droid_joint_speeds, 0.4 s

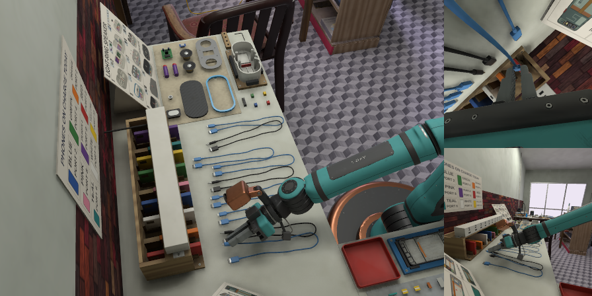R joints 14 -8 128 -74 -17 100, 709 -100 903, 91 5 -42, 18 84 51, 11. Camera 889 310 1964, -21 -55 -81, -92 39 -3

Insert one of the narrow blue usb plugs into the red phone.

[0.26, 0.22, -0.17, -0.28, -0.83, 1.15, 1.00]
